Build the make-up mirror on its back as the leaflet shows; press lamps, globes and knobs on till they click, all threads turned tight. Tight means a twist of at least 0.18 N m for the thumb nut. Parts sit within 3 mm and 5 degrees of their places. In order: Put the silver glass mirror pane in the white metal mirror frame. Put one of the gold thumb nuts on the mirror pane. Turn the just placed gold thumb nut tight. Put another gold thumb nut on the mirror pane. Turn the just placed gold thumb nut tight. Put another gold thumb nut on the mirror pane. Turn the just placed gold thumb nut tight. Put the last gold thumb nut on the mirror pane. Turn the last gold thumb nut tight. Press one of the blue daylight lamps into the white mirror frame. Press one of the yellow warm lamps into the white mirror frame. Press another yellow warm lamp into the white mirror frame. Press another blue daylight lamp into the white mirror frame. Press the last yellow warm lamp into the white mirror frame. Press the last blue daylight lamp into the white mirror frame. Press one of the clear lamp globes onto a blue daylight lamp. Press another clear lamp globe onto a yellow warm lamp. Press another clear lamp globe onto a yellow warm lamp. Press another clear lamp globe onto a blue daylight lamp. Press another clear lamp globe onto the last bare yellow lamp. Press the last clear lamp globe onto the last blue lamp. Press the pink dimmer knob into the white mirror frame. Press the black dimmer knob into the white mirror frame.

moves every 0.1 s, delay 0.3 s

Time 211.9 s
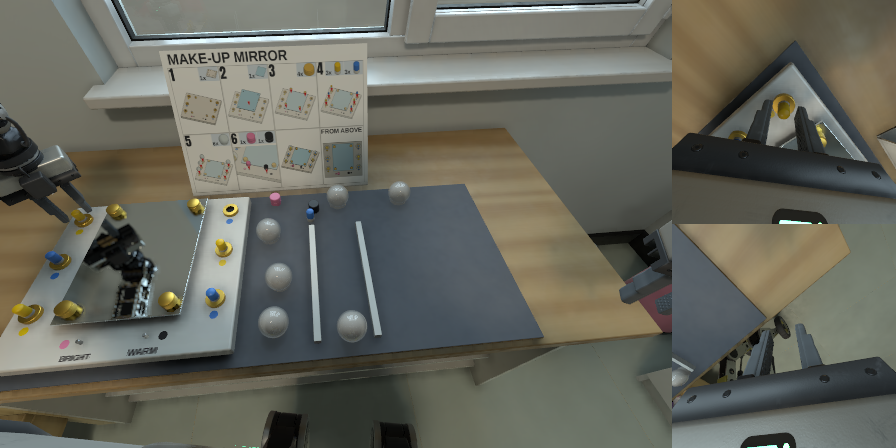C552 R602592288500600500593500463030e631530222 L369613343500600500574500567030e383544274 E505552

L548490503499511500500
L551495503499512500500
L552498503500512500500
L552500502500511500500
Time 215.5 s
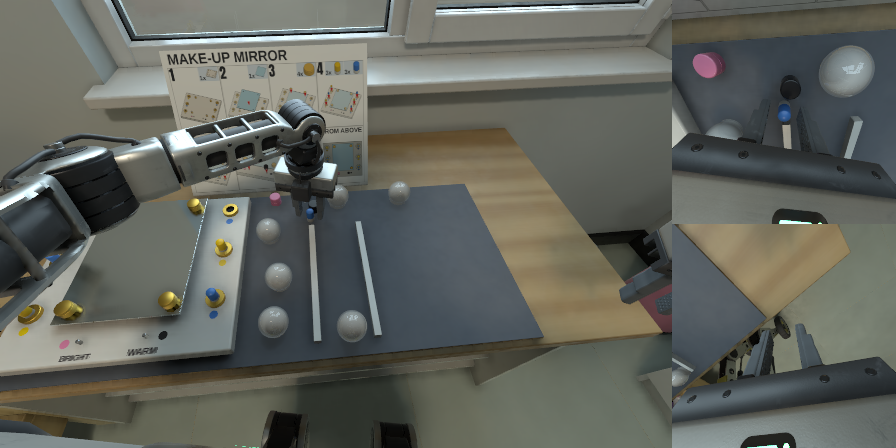C552 R602592288500600500593500463030e631530222 L487622350499600500598501481036e432557304 E505552

hold
L500500500500500500464
hold
hold
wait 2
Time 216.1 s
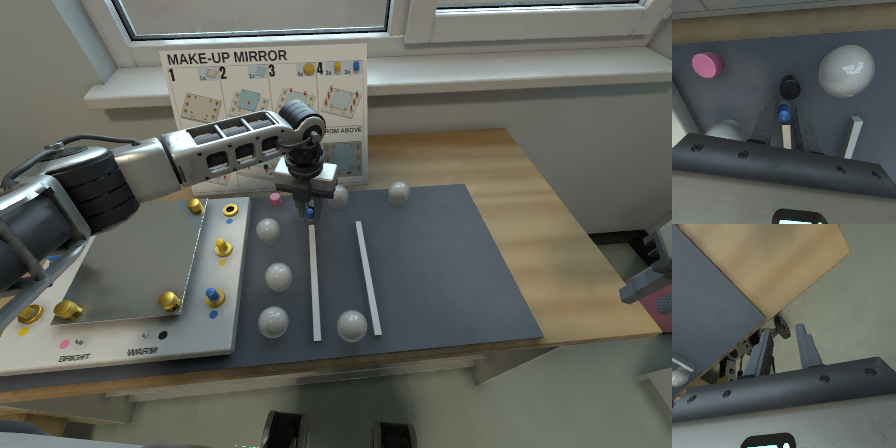C552 R602592288500600500593500463030e631530222 L487622350499600500598501481015e432557304 E505552

hold
L500485500
L500470500
L496464501500497500500
L491468500499493500500
L482476500499488500500
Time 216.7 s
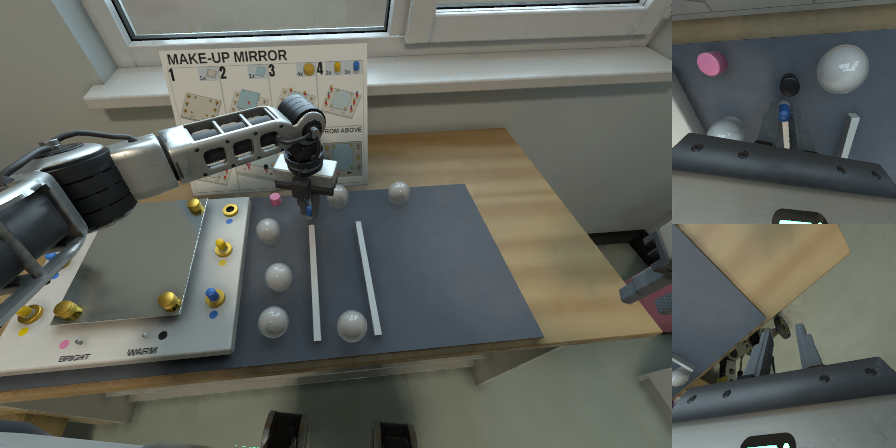C552 R602592288500600500593500463030e631530222 L487617350499600500598501481014e432556304 E505552

L472486500500484500500
L467493500500481500500
L466496500500481500500
L466498500500481500500
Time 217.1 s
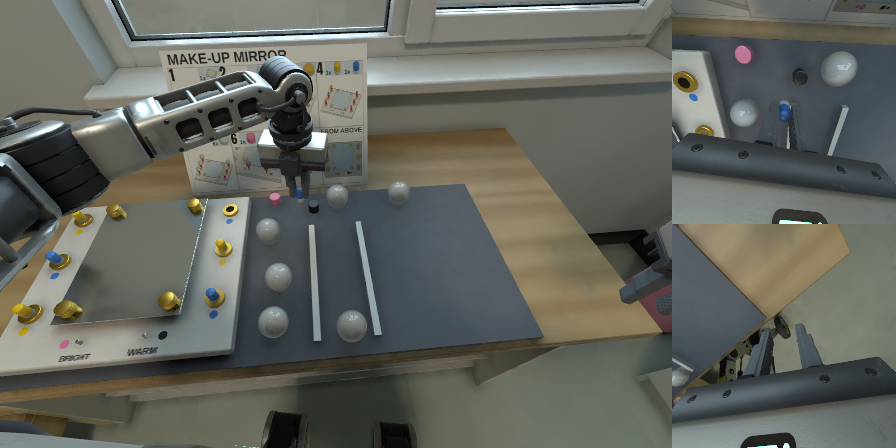C552 R602592288500600500593500463030e631530222 L479605350500600500600500497014e423550305 E505552

L466499500500481500500
L466501500499481500500
L466502500499481500500
L466504500500482501500
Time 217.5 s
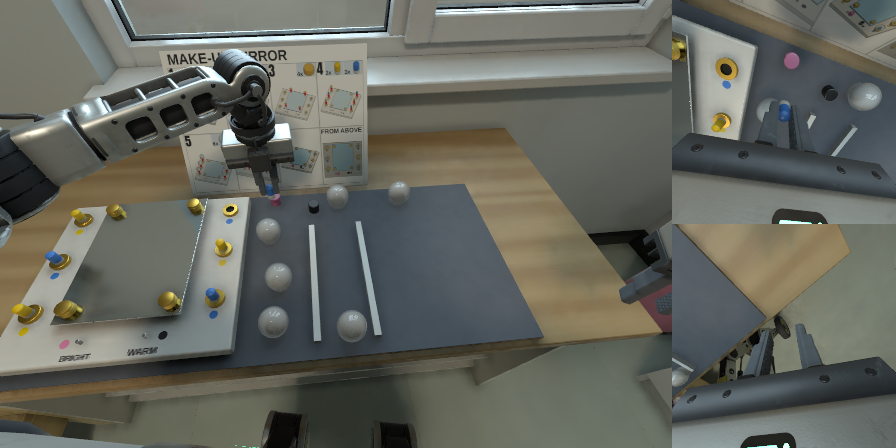C552 R602592288500600500593500463030e631530222 L466604350500600500597500523014e415550301 E505552

L467507500500482501500
L472511501500483500500
L479514501500486500500
L488511500500492500500
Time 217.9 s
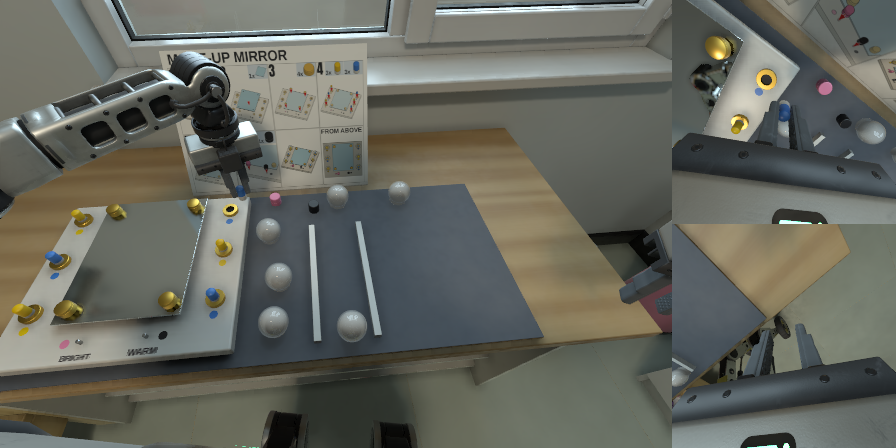C552 R602592288500600500593500463030e631530222 L452605350499600500587501549014e406550296 E505552

hold
hold
hold
L500508501
